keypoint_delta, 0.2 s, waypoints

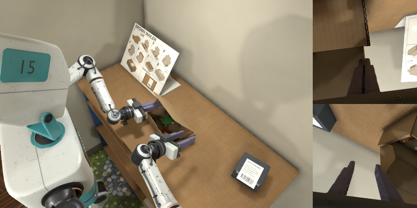R 128 801 517, 70 43 57, -70 27 66, 49. L 19 864 765, 86 16 48, -49 2 87, 2. Base. Camera 979, 0 75 66, 100 0 0

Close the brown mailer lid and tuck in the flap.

R517467507488518507479527492 L500501500497502505502502497
